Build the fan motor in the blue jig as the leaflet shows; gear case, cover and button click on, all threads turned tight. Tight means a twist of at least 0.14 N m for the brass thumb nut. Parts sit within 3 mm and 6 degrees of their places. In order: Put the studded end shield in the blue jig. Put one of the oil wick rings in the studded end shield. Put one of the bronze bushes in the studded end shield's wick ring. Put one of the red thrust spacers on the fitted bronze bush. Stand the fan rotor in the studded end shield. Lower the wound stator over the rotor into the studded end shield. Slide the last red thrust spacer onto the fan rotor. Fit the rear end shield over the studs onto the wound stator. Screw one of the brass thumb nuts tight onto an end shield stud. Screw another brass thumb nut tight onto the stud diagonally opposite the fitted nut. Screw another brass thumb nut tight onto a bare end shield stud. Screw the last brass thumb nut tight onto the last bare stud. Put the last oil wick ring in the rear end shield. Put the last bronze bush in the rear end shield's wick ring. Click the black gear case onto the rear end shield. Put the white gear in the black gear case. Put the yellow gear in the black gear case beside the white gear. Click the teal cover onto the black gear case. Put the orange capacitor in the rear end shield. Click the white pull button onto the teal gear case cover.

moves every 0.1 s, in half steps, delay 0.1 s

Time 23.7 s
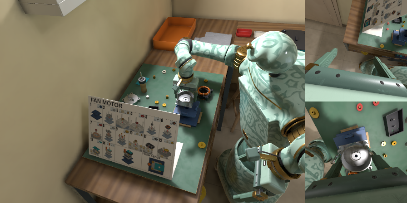C546 R522697436501600501407501536083e527663505 L545652316453586519537500593110e615652273

R503518492498498500500
hold
R502498500
hold
hold
hold
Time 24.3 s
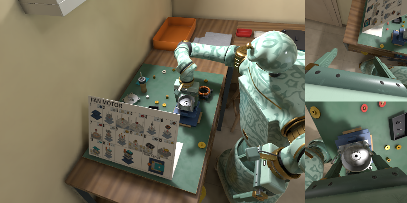C546 R523699435501600500406501535083e527664505 L545652316453586519537500593110e615652273

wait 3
R502504498
R503512494502500500500
R503514496
R502512498
R502512500
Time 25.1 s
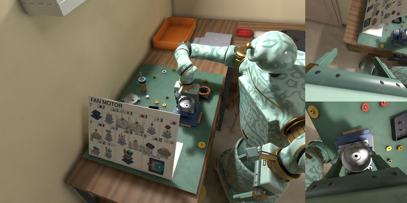C546 R523702435501600501406501535083e527665504 L545652316453586519537500593110e615652273

R500510500
R500506500
hold
hold
R502502500500500498510
hold
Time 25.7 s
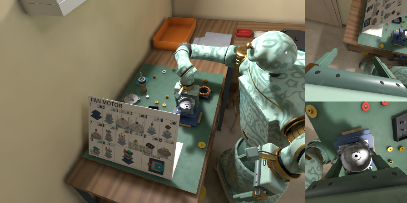C546 R523703435501600500406501535083e527667505 L546652316453586519537500593110e615652273

hold
hold
R500490500
R500472500
R500448500
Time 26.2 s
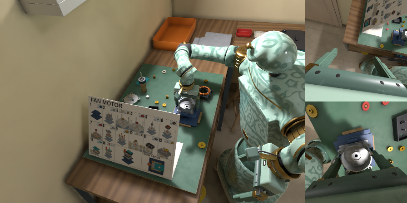C546 R523702435502600501406502535093e527667504 L545652316453586519537500593110e615652273

R502430500
R500420500
R498420500500502500500
R479434505500518500500
R448458511500542500500e502480500
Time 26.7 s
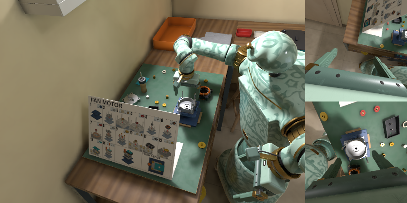C546 R522684435501600500407501537093e527655503 L546652316453586519537500593110e615652273

R421490517500568500500e500496500
R402514520500588500500e500506502
R396530521502598502500e495514493
R398542522502602502500e493518491
R398550520502602502500
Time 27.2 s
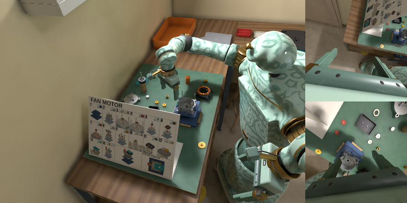C546 R500685439502600500452501588093e527653502 L546652316453586519537500593110e615652273

R396556521502602502500
R398562522502582502500e486528472
R398568522502548502500
R404572520502520502500
R413578518
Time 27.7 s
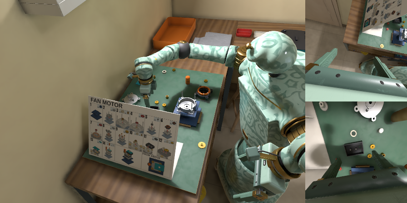C546 R471702444502600499518500598093e522661493 L546652316453586519537500593110e615652273

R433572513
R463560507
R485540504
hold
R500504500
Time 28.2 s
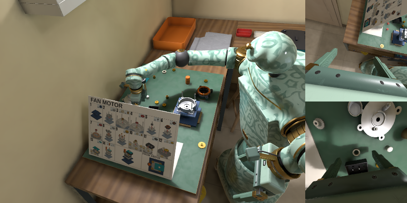C546 R462714446501600499518500598093e521667487 L545652316453586519537500593110e615652273

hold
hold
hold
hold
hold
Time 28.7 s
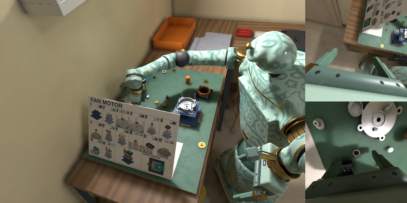C546 R462715446501600500518500598093e521667487 L545652316453586519537500593110e615652273

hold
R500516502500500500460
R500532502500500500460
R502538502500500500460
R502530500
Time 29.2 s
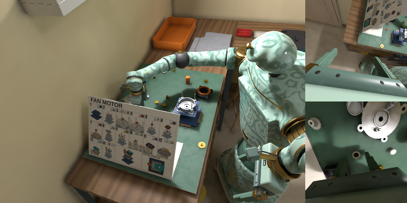C546 R461719446501600500518500598042e521669487 L545652316453586519537500593110e615652273

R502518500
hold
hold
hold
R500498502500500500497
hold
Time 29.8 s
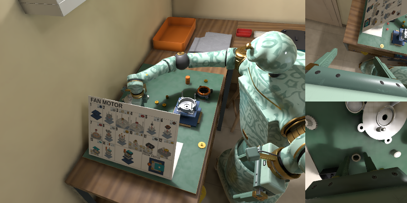C546 R461722446501600500518500598042e521671487 L545652316453586519537500593110e615652273

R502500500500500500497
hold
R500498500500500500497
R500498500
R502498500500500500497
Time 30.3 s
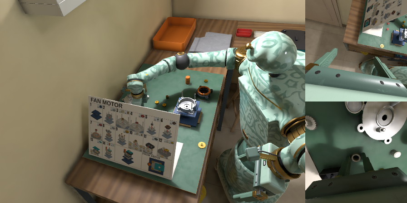C546 R461722446501600500518500598033e521671487 L545652316453586519537500593110e615652273

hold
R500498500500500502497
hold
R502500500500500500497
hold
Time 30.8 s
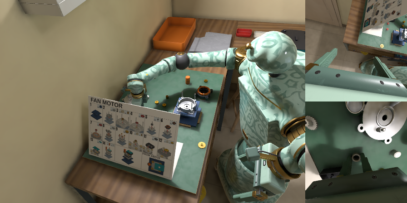C546 R461722446500600499518500598025e521671487 L545652316453586519537500593110e615652273

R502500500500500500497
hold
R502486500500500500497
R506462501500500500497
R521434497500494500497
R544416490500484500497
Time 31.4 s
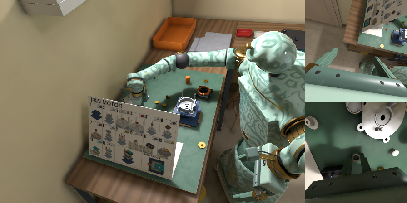C546 R462719446501600500518500598024e521669488 L545652316453586519537500593110e615652273

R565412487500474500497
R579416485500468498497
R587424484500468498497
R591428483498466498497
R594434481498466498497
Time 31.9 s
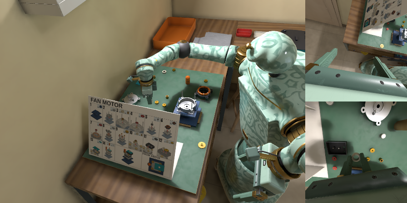C546 R478698443500600500496500600024e524658498 L545652316453586519537500593110e615652273

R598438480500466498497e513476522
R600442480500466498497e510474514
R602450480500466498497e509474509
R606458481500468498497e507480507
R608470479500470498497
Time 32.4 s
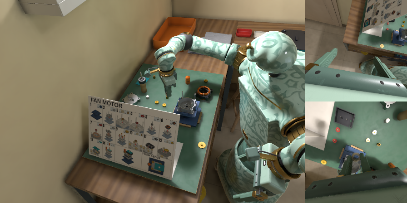C546 R506682438500600500464500593024e528650503 L546652316453586519537500593110e615652273

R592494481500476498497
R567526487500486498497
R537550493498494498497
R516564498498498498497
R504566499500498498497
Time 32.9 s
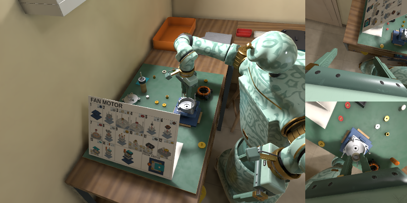C546 R523685435500600501451500587024e527654503 L546652316453586519537500593110e615652273

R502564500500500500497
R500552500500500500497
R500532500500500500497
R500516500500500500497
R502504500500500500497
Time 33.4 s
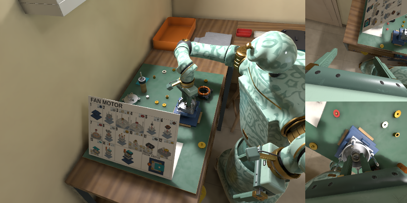C546 R523700435501600501451500587024e527663505 L545652316453586519537500593110e615652273

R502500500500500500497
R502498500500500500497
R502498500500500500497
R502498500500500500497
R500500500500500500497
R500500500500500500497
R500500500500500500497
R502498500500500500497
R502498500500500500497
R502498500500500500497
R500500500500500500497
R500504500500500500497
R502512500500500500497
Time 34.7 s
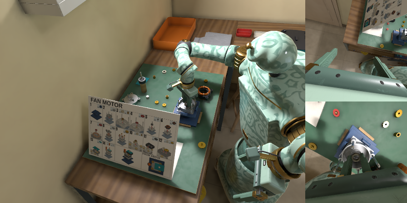C546 R523700435501600501451500587024e527663505 L545652316453586519537500593110e615652273

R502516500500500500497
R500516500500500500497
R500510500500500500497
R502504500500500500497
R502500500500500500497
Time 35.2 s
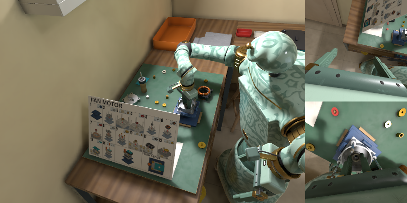C546 R523704434501600501451500587024e527665505 L545652316453586519537500593110e615652273

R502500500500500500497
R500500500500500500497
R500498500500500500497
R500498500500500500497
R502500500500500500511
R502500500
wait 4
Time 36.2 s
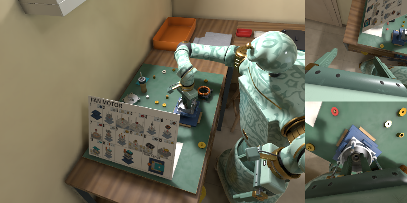C546 R523704434501600501451500587026e527665505 L545652316453586519537500593110e615652273

hold
hold
R500490500
R500474500
R502452500
R502432500
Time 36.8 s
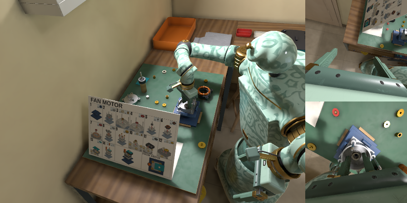C546 R523701434501600501451500587035e527664505 L545652316453586519537500593110e615652273

R502422500
R500420502
R491434519500502500500
R477452545500508500500
R465478574500514500500e532494555
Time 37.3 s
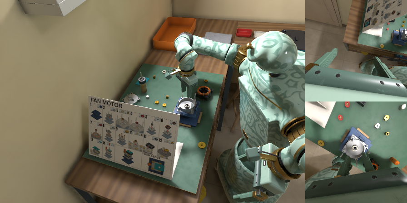C546 R521681438501600501453500588035e529650507 L546652316453586519537500593110e615652273

R455500590500522500500e541506567
R452516596500528500500e546512569
R450522596500532502500e547516563
R452528596502532502500
R452532596502532500500
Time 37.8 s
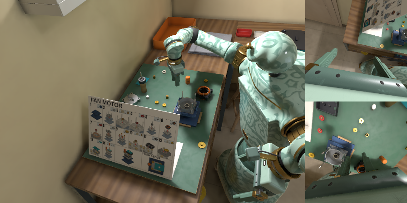C546 R508685462501600500475501597035e541654523 L546652316453586519537500593110e615652273

R452534594502532500500
R452536594500532502500
R452538592502532502500
R452540594502532500500
R452540592502532500500
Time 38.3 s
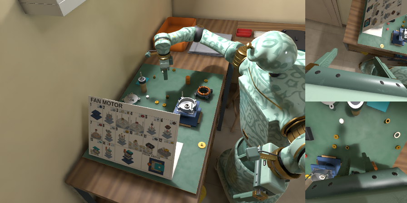C546 R497693484501600499501501600035e548658531 L546652316453586519537500593110e615652273

R453542590502532502500
R453542588502532502500
R453546590500532502500
R455546584500526502500
R460544577502518500500
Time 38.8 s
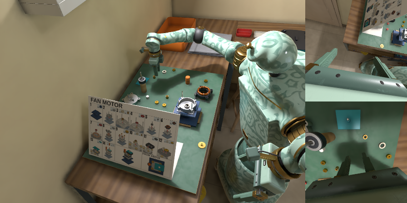C546 R483706510501600498531501595035e551662533 L545652316453586519537500593110e615652273

R472540556502510500500
R484534530
R492524511
hold
hold
